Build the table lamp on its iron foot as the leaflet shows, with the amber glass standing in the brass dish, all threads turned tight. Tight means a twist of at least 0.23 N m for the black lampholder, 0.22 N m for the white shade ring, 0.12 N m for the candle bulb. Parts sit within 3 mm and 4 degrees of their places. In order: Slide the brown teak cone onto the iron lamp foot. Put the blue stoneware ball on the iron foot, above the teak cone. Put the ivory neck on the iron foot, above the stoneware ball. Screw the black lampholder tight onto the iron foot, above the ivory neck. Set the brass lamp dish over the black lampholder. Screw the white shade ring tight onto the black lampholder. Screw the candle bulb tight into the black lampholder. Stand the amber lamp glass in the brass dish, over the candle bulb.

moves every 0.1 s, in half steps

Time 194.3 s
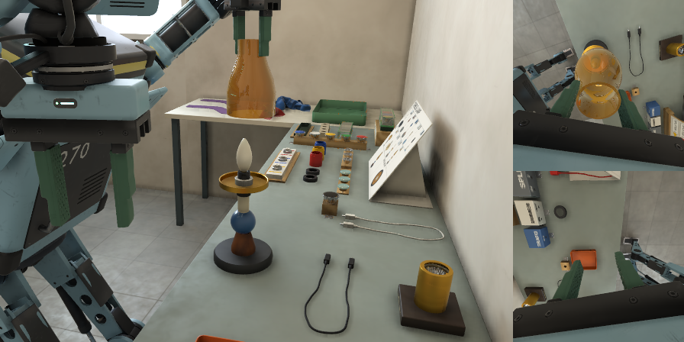C519 R464549340500600501400500501051e393518325 L499521470501600500571500430057e482486543

L491546496
L496528497
hold
hold
hold
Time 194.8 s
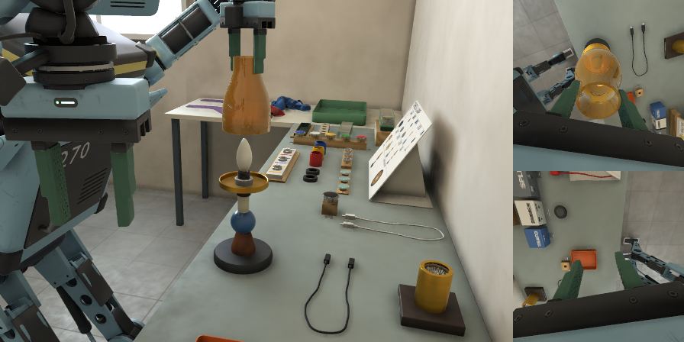C519 R465549340500600500400500501051e393518325 L498527469500600500570500429057e483488544

L496524501498500500500
L491550502
L493566505495500495500
L493570503491500492500e506520530
L495566503491500492500e505518527
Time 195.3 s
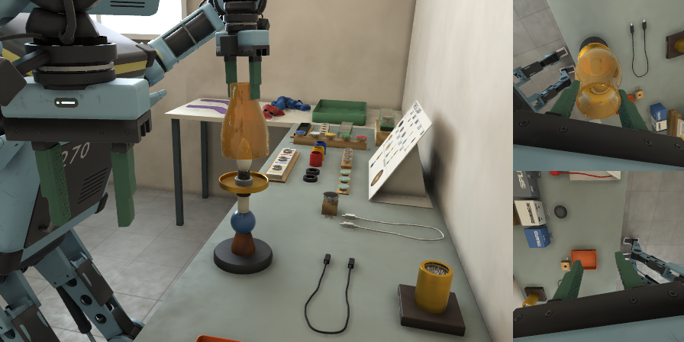C519 R465548340500600500400500501051e393518325 L496542470505600495570493429057e485492549

L495554503493500494500
L495544503496500497500
L497534504498500498500
L500520502
hold
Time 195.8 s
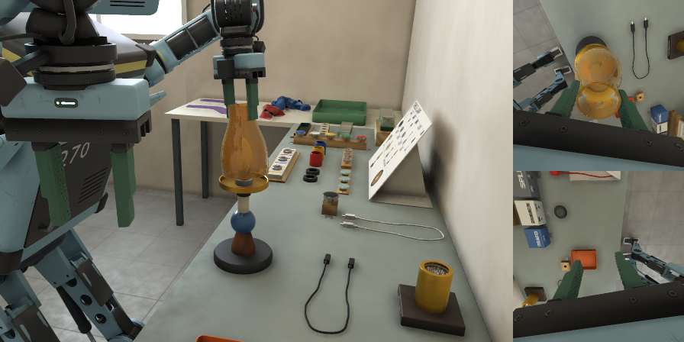C519 R465549340500600500400500501051e393518325 L495552471507599492570489429057e487496552

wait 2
L498500502
L498504502
L498508502
L498510502
L498510502
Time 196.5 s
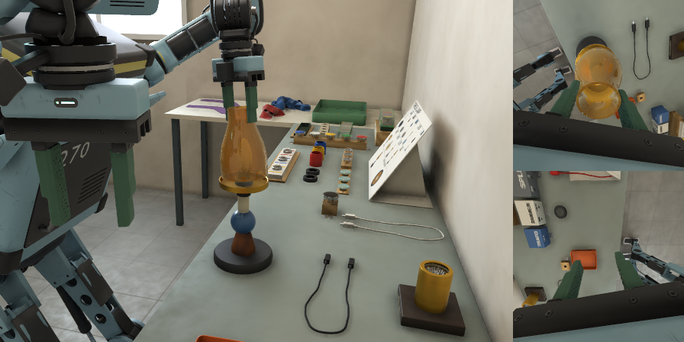C519 R465549340500600500400500501051e393518325 L495554471507599492570489429057e487497552

L497508504
L497504505502500502500
L500504502503500505500
L503506496505500505500
L503506495505500505500
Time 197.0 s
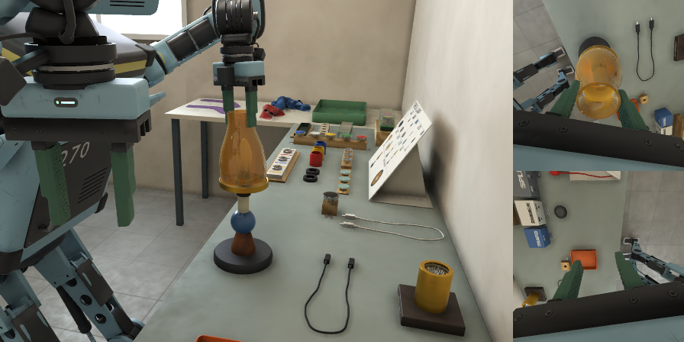C519 R465549340500600500400500501051e393518325 L495556472505600495570493429057e488498552

L503504495505500505500
L505504495505500505500
L505506495
L505506495504500503500
L505504495504500503500
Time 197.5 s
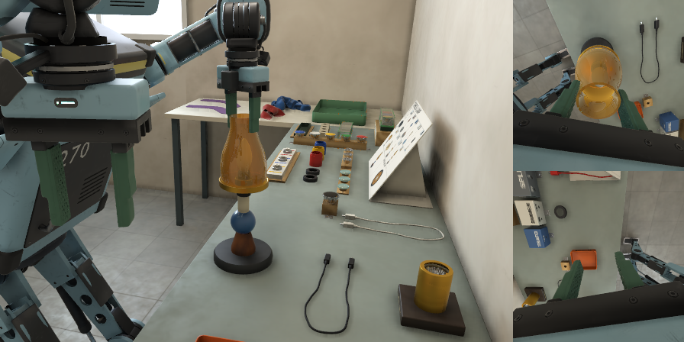C519 R465549340500600500400500501051e393518325 L496558470501600499570498429057e490499548

hold
hold
hold
L500500500500500500528
hold
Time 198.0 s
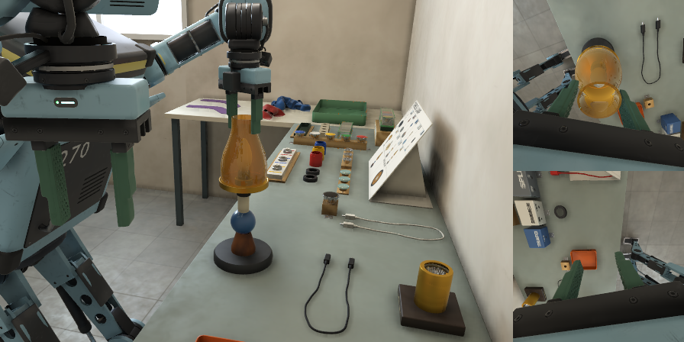C519 R465549340500600500400500501051e393518325 L496558470500600500570500429060e490499547

hold
hold
hold
hold
L500484500
L500454500e486476499
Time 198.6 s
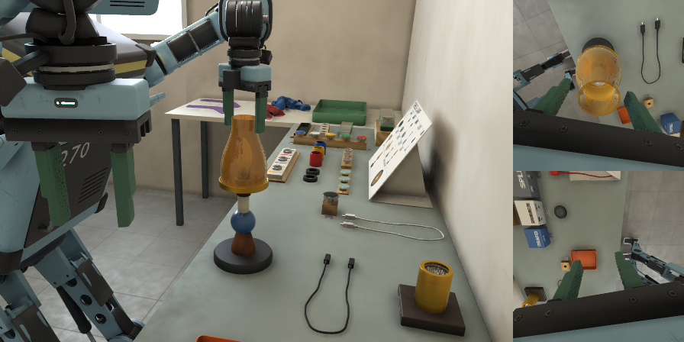C519 R465549340500600500400500501051e393518325 L496555470500600500570500429085e490499547

L503434515
L508436540
L517454569
L525474589
L525490597
